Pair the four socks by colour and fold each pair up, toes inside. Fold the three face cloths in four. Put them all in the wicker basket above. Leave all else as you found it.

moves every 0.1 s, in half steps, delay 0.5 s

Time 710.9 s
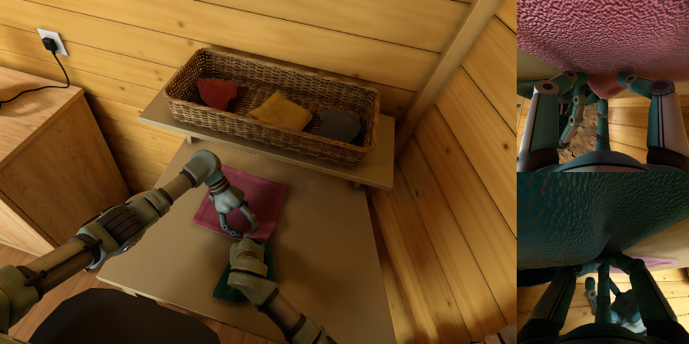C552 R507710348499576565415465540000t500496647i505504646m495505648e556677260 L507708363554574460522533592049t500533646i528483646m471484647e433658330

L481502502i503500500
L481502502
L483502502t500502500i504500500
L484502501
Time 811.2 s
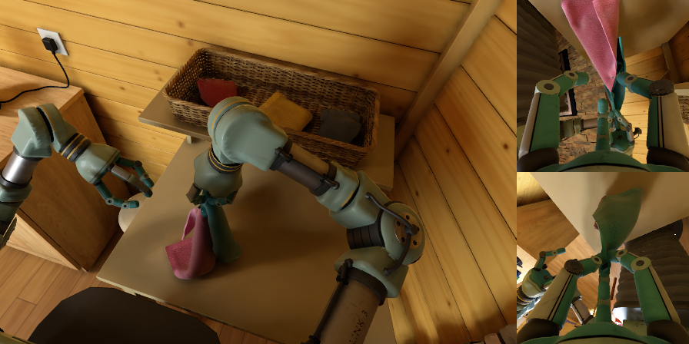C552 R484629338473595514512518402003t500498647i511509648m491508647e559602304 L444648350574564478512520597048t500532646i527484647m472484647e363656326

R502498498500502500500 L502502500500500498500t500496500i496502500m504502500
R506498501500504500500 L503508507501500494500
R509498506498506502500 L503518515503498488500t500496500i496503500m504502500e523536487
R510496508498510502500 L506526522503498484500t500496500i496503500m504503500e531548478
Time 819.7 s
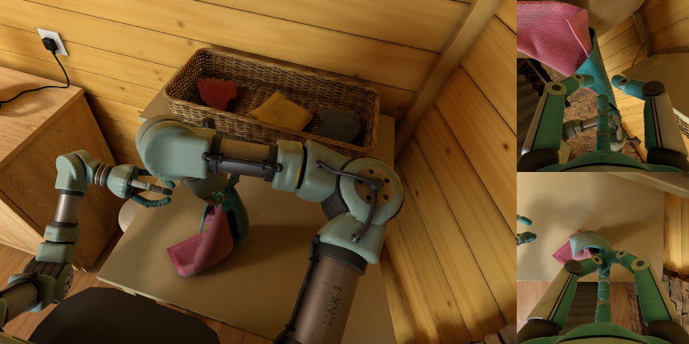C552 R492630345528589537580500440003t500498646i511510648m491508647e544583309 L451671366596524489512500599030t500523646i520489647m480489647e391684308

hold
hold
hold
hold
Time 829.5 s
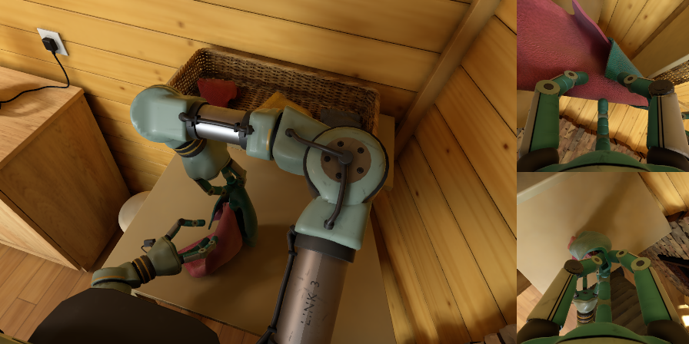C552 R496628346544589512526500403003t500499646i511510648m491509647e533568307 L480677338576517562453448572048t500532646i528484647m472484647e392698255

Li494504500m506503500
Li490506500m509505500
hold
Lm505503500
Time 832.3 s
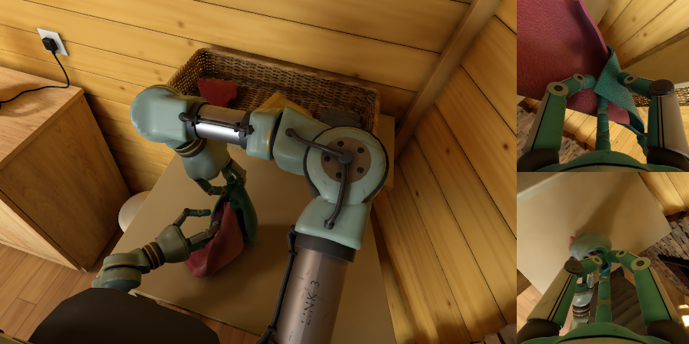C552 R496628346544589512526500403003t500499646i511510648m491509647e533567307 L484676346576517563441477578033t500532646i518490647m482489647e396698264

hold
hold
hold
hold
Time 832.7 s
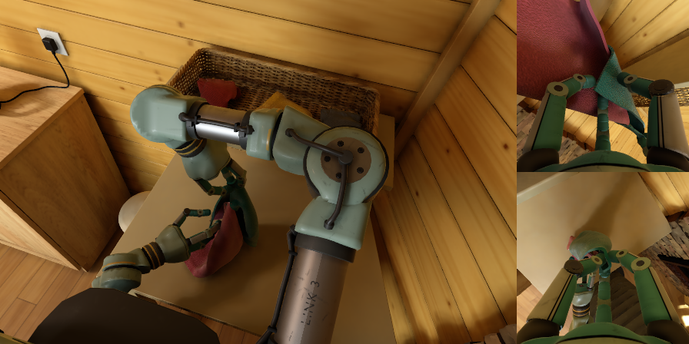C552 R496628346544589512526500403003t500499646i511510648m491509647e533567307 L484676346576517563441477578033t500532646i518490647m482489647e396698264

hold
hold
hold
hold
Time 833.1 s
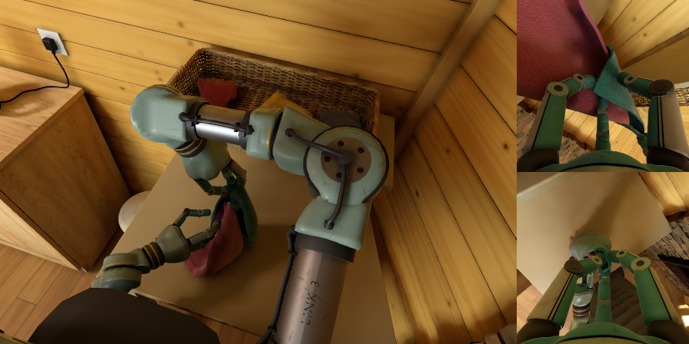C552 R496628346544589512526500403003t500499646i511510648m491509647e533567307 L484676346576517563441477578033t500532646i518490647m482489647e396698264

hold
hold
hold
hold
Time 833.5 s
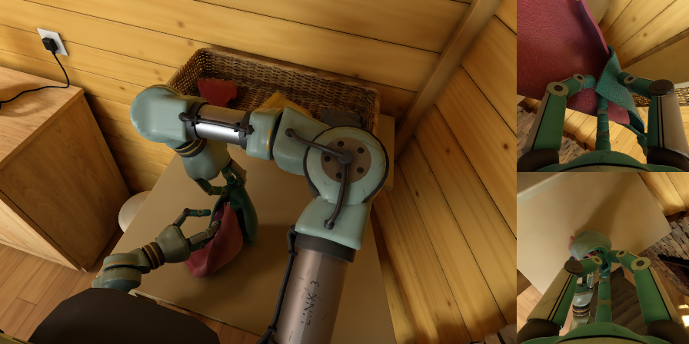C552 R496628346544589512526500403003t500499646i511510648m491509647e533567307 L484676346576517563441477578033t500532646i518490647m482489647e396698264

hold
hold
hold
hold
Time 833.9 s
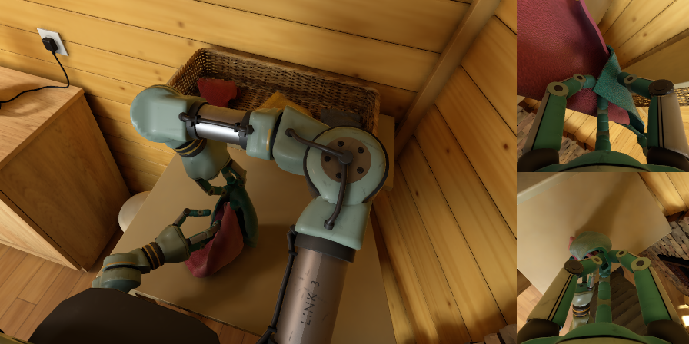C552 R496628346544589512526500403003t500499646i511510648m491509647e533567307 L484676346576517563441477578033t500532646i518490647m482489647e396698264

hold
hold
hold
hold
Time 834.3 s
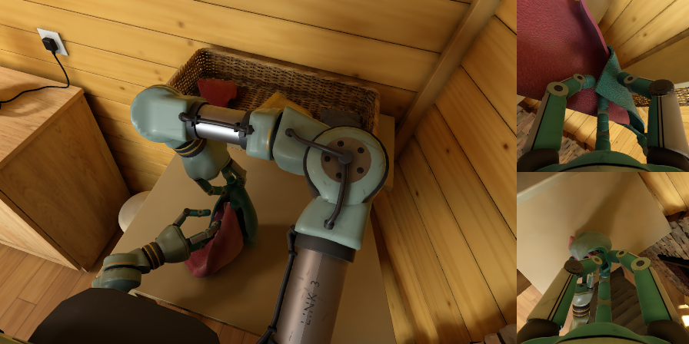C552 R496628346544589512526500403003t500499646i511510648m491509647e533567307 L484676346576517563441477578033t500532646i518490647m482489647e396698264

hold
hold
Lt500496501i495502500m505503500
hold
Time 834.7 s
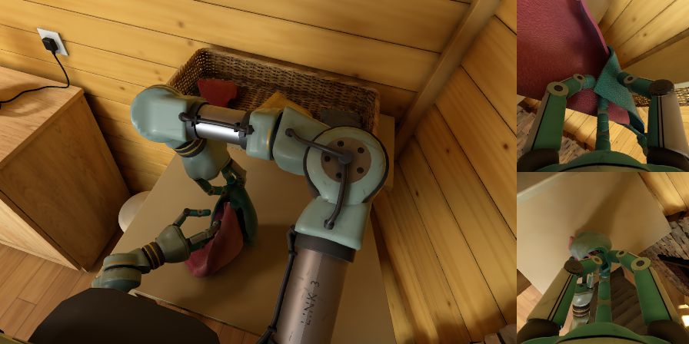C552 R496628346544589512526500403003t500499646i511510648m491509647e533567307 L484676346576517563441477578033t500532646i518490647m482489647e396698264

Lt500495500i495503500m505503500
Lt500494500i495503500m505503500
Lt500494500i495503500m505503500
Lt500494500i495503500m505503500
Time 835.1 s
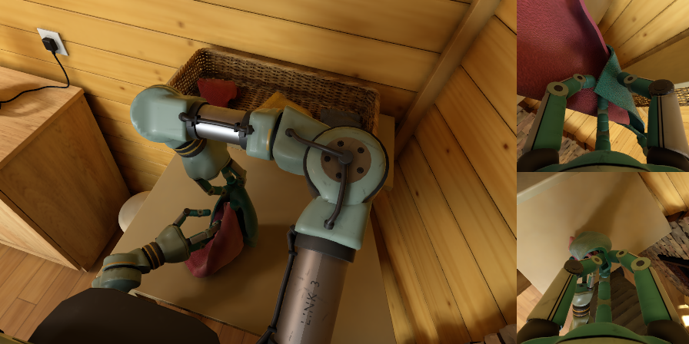C552 R496628346544589512526500403003t500499646i511510648m491509647e533567307 L484676346576517563441477578033t500532646i518490647m482489647e396698264

Lt500494500i495503500m506503500
Lt500494499i495503499m506503499
Lt500494499i495503499m506503499
Lt500495500i495503499m506503499
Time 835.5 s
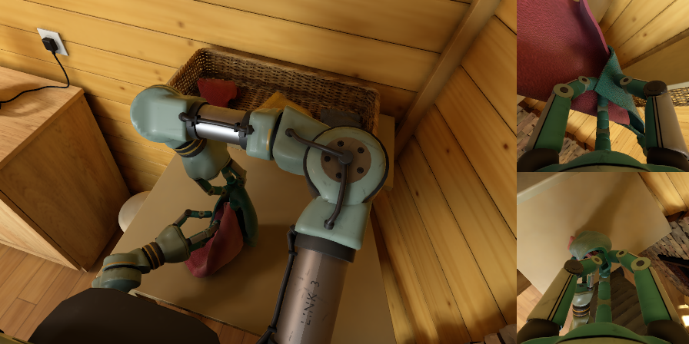C552 R496628346544589512526500403003t500499646i511510648m491509647e533567307 L484676346576517563441477578021t500526647i512493647m487493647e396698264

Lt500496500i494503499m506503499
Lt500495500i493503499
Lt500494499m506503498
Lt500493499
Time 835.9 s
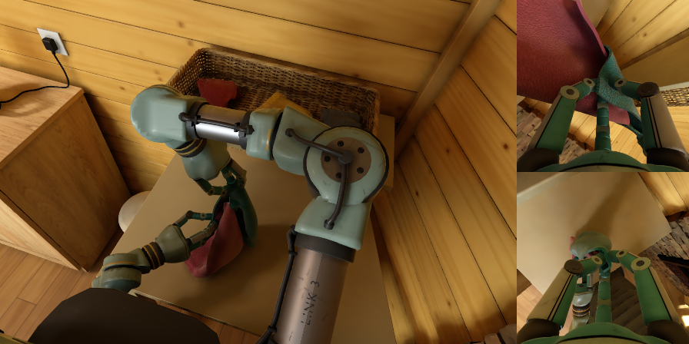C552 R496628346544589512526500403003t500499646i511510648m491509647e533567307 L484676346576517563441477578006t500517647i507496647m493496647e396698264

Lt500487493i482510488m518510488
Lt500474484i466519471m533519471
Lt500464473i457525452m543525452
Lt500464473i457524451m543524451
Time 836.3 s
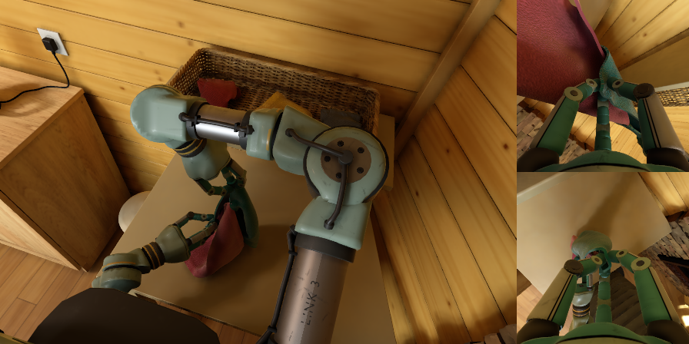C552 R496628346544589512526500403003t500499646i511510648m491509647e533567307 L484676346576517563441477578002t500515648i506497649m494497649e396698264

Lm543524451
hold
hold
hold
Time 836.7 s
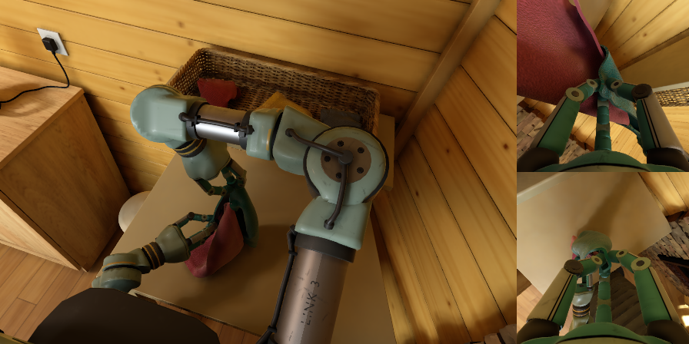C552 R496628346544589512526500403003t500499646i511510648m491509647e533567307 L484676346576517563441477578000t500513647i505498649m495498649e396698264

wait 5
L498496500500502502500
R503496497500498502500 L496494499499502504500
R505494497498496502500 L492488500498504508500
R509492496497494503500 L487484501498506510500
R511490496495494503500 L485480503497508514500
R513490497495492503500 L481478504495510515500
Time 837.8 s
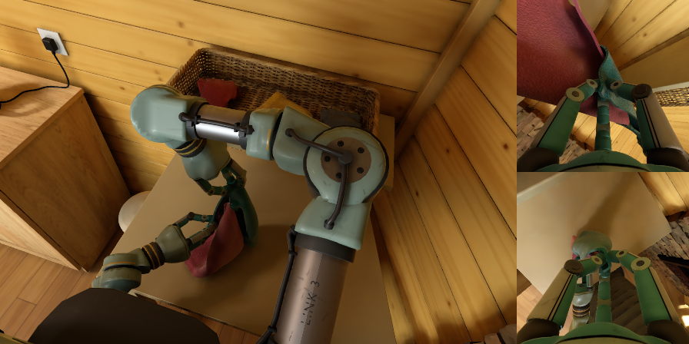C552 R496628346544589512526500403003t500499646i511510648m491509647e533567307 L484676346576517563441477578000t500512647i505498649m495498648e396698264

R513488495493490505500 L481474504494512517500
R515488495493488505500 L478472506494512517500
R518488494493488505500 L476470505496512520500
R520488494493486505500 L474466505496512520500e477472587
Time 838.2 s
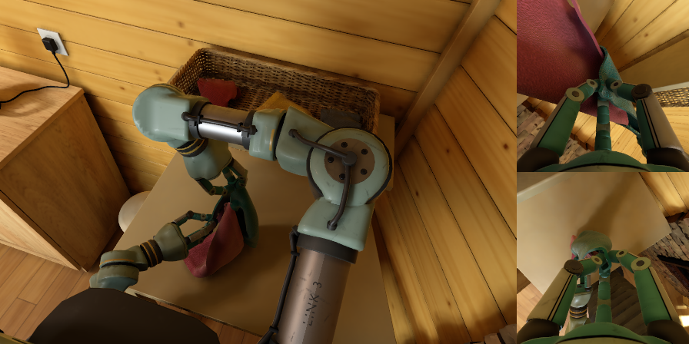C552 R497628346543589512528500404003t500499646i511510648m491509647e534568307 L483675346577520561444475579000t500512647i505498649m495498648e394698268

R522486494492486507500 L472460506493514521500e475464599
R522484494492486507500 L470454508493514523500e472452613
R524484495492488507500 L469448512493516525500e469436626
R522484494492488507500 L471444512492516527500e467422632
